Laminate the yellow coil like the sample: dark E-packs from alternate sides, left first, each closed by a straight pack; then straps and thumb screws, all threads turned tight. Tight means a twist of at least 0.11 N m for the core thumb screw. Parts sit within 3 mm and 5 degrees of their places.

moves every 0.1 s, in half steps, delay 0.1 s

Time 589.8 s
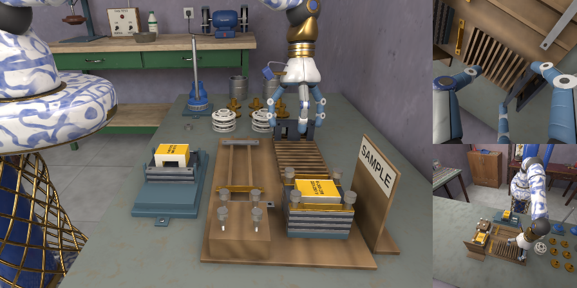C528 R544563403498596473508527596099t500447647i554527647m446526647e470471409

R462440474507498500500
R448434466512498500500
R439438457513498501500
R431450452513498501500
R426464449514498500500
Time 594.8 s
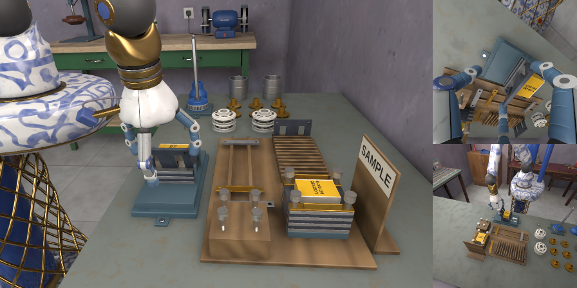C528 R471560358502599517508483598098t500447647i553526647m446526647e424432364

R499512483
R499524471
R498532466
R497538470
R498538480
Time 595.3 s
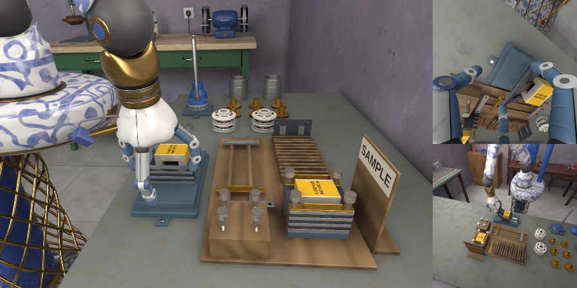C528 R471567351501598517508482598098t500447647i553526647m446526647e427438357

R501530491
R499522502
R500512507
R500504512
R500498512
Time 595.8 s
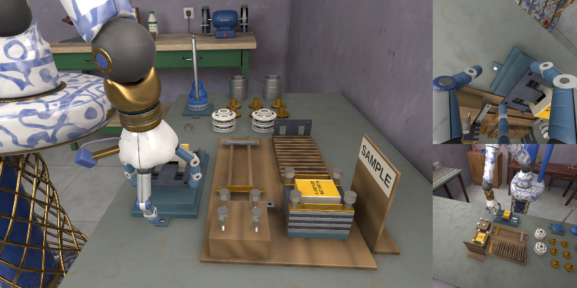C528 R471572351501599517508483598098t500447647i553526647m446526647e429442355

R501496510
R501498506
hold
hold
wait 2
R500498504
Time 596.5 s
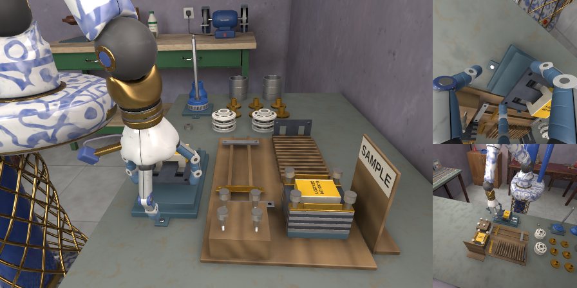C528 R471572352501599517508483598098t500447647i553526647m446526647e429441356

R501496510503500499500
R503496518510500499500
R501500522515500498500
R500502519513500498500
R502500513
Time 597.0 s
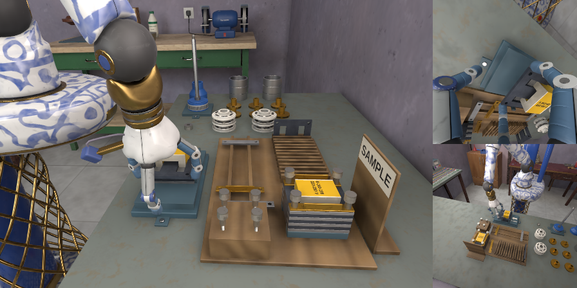C528 R471572357502597525508475596098t500447647i554526647m446526647e428443353

hold
R501498503
hold
hold
Ri489497500m511497500
Rt500496500i493500501m507500501
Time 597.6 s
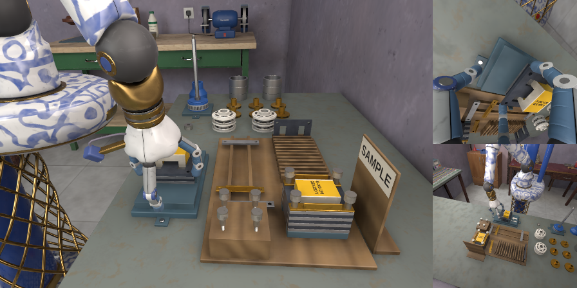C528 R471572358502597526508474596098t500447647i554526647m446526647e428442353

Rt500490500i500504501m500504501
Rt500486500i505507500m495507500
Rt500488499i505507499m495507499
Ri505507499m495507499
Ri502503499m498503499
hold
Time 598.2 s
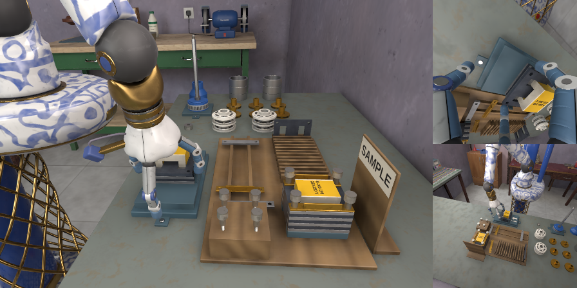C528 R471572358502597526508474596118t500433647i558533647m441533647e428442353

hold
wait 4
R499500497i499500501
R499500494
R500500493
R499500490
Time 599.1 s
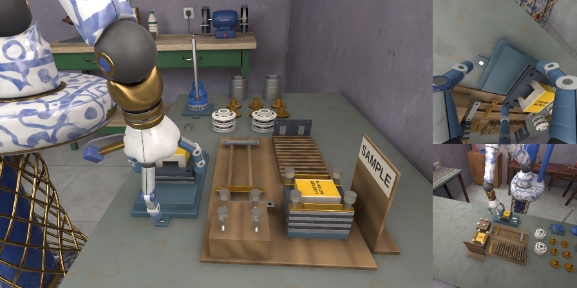C528 R471572357502597526508474596120t500432646i559534647m441534646e427443353

R499500483
R498502477t500503500i499499499m503498500e500506493
R498502480t500509500i494496499m508495500e501506494
R500502488t500512500i491494499m510494500e500504496
Rt500502501i497498501m504498501e500502500
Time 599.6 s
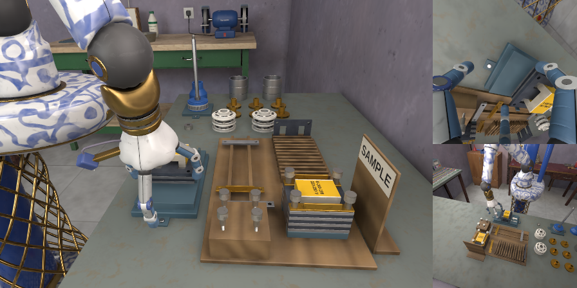C528 R471572352502597526508474596114t500435646i556533647m444533646e427444351

R501498503t500504501i493496501m507496501
R501498506t500498500i497499500m502499500
R501500506t500501500
R500500504t500502499
Rt500502500i497498500m503498500
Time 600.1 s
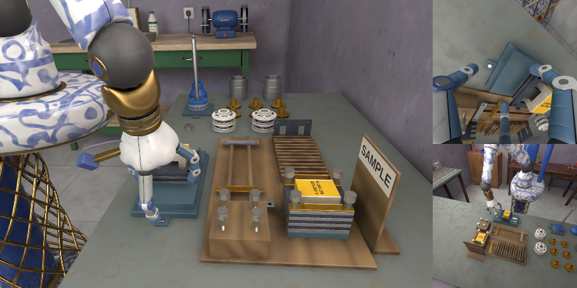C528 R471572353502597526508474596098t500440647i548528647m452528647e427444351

Rt500506500i493495500m508495500
R501500506t500501500i500499500m501499500
R502500513t500501500i502501500m498501500
R500500519i504503500
R500500519m497502500
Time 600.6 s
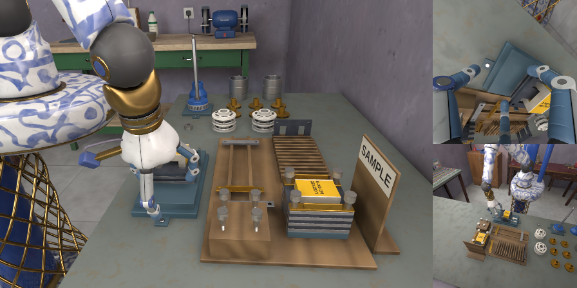C528 R471572355502597526508474596093t500444647i547526647m454526647e428443352

R501500517
R503500511
R501500506
R498500499
R499498494
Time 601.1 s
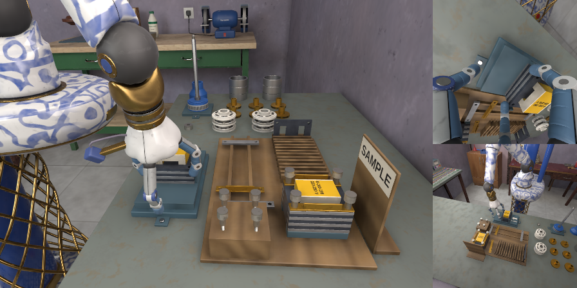C528 R471572358502597526508474596095t500444647i548528647m452528647e428443353

R500498488
R500500486
hold
hold
hold
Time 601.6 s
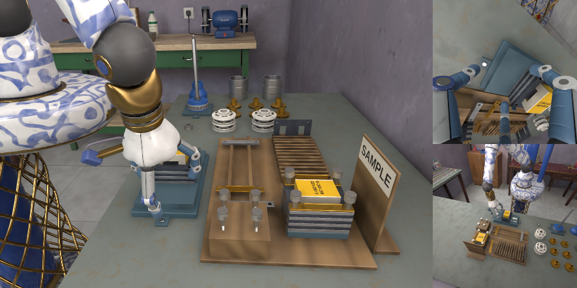C528 R471572356502597526508474596096t500444647i548528647m452528647e428443352

hold
R500486500500514500500t500498500i503501500m497502500
R500468500497530501500t500492500i508504500m493504500
R498446499491550504500t500488500i511506500m489506500
R502428501489568507500
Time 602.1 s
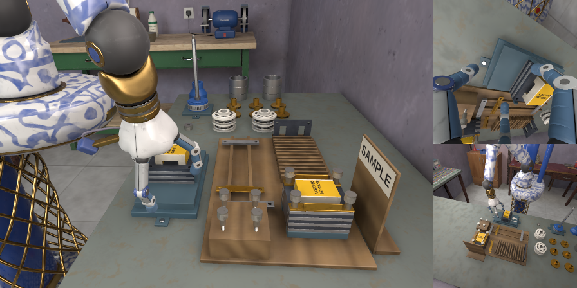C528 R471566355507597521530478593109t500437647i554531647m446531647e425437358

R504416505488580509500
R505412508489586510500
R510410511491586511500
R516410512492586514500
R525420513495588516500
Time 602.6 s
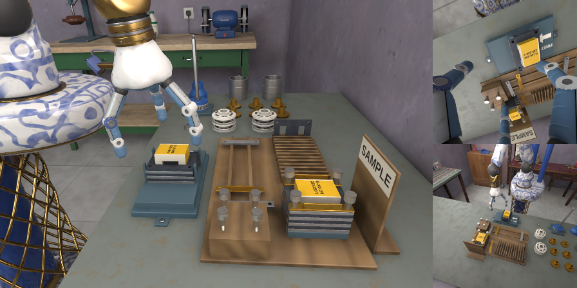C528 R473544357509599506585489551121t500432647i559534647m441534647e420423379

R536436511497586517500
R553462505499586516500
R567492502501588517500
R568526505504588517500
R560552506508588514500
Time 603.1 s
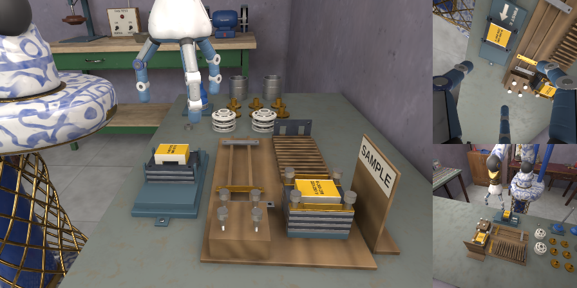C528 R486533359496600502595504471121t500432647i559534647m441534647e426423389

R551568506509588512500
R546578505510586511500
R546584502511586509500
R548586499512588507500
R545582495512582503500
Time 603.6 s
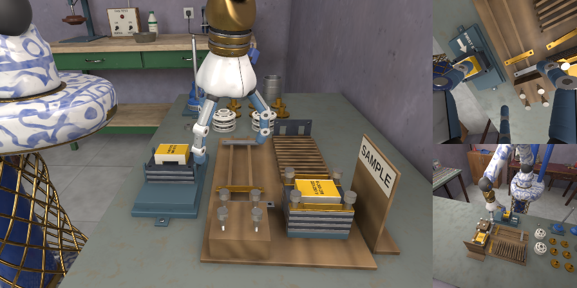C528 R502555361492598519534520408121t500432647i559534647m441534647e452444383

R538572493512570500500
R525554494508550498500
R515534495504530498500
R507516497
R501506498
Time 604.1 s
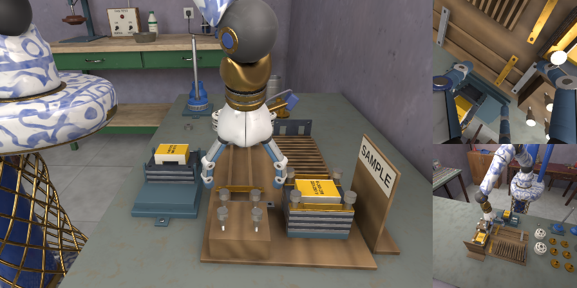C528 R508567360501597526495526404121t500432647i559534647m441534647e457453379

hold
hold
hold
R498512499500502496500
R498524499501504491500
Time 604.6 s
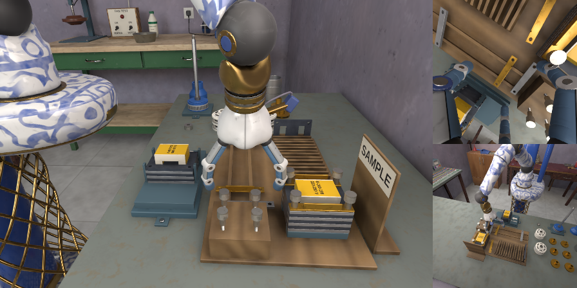C528 R508569360503596526495526404121t500432647i559534647m441534647e457453378

R499530497499504490500
R499534497
R501530498499500497500
R503522499499500497500
R503510499i502501500
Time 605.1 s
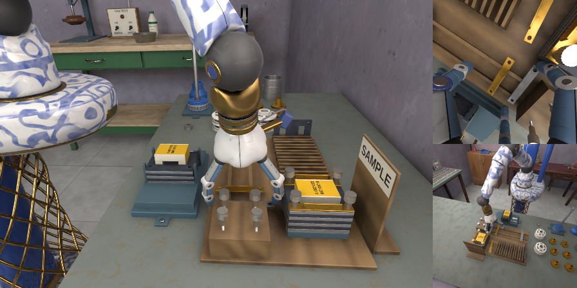C528 R508576359508596526494526404120t500432647i558534647m441534647e457456375

R500506500
R500504500
R499502502i503501499
R496502502
R494500501501500503500i503500499
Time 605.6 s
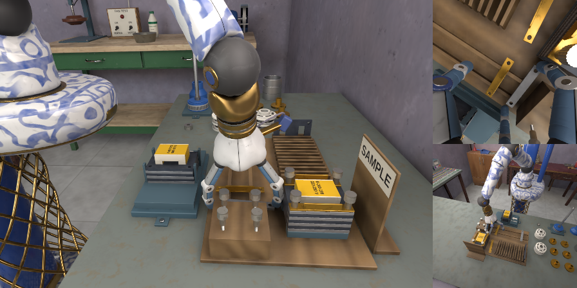C528 R508578359509596525494526404121t500432647i559535647m441534647e458457375

R494498501
R494498501500498504500i499500500
R497498501500498504500
R503498499501498503500
hold
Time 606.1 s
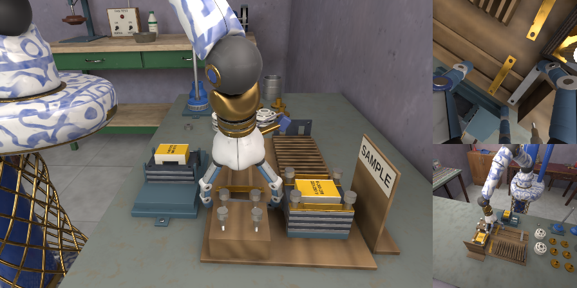C528 R507577360506596526494526404122t500432647i560535646m441534647e458457375

hold
hold
R502494501501500503500
R500490500500500504500
R493488500499498509500
R483484501500496514500
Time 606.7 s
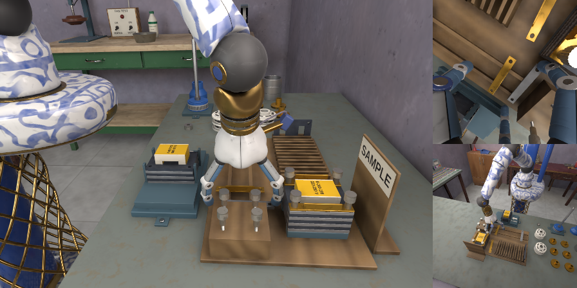C528 R507576360503597526494526404122t500432647i560535646m441534647e459457377

R475484499501496517500
R468486499501496517500
R462492500502496515500
R461498502501496510500
R466502502500498507500
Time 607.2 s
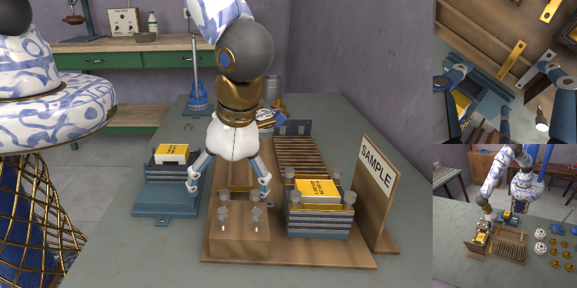C528 R500573360489596527494526404121t500432647i560535646m441534647e459456379

R476504501
R487506499501500503500
R496508500
R496508502
R495506504
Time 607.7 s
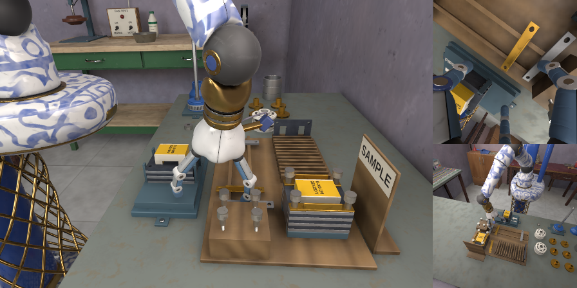C528 R494573360487596526494526404122t500432647i561534646m441534647e458455379

R493506507i498500501
R489506510i497500502
R488506511i495499502
R488506511i492497503
R487504513i490496503
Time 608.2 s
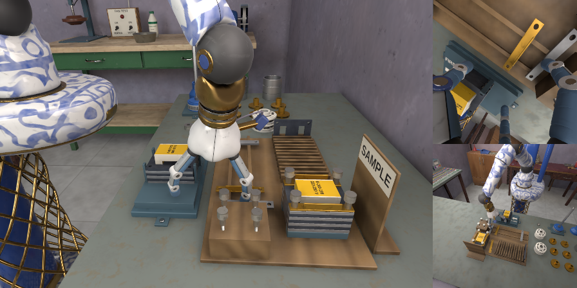C528 R492573361488596526494525403126t500431647i566538645m441534647e457453379

R488504511i489495503
R493500507i489495503
R502496504i490495502
R518494502503500499500i493496501
R531494500500500496500i500500499
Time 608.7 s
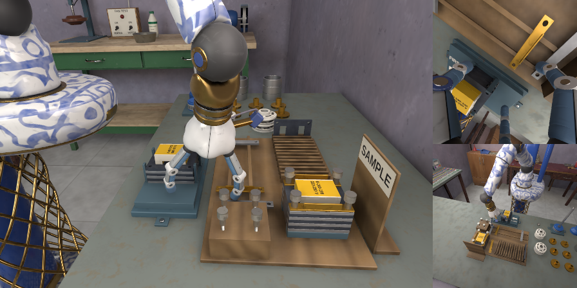C528 R491573363487596526494526404119t500431647i556533648m441534647e457452380

R539496498500502493500i505502499
R540498499499504490500
R542500498500504488500
R539502498500504488500
R533504500500502488500
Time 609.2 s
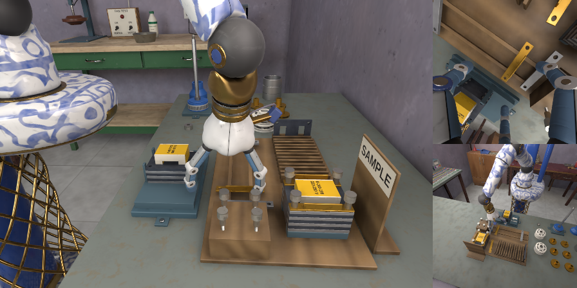C528 R501572363494596526494526404120t500432647i558534647m441534647e458454380

R526504500499502490500
R514502500499502494500
hold
Ri501500500
hold
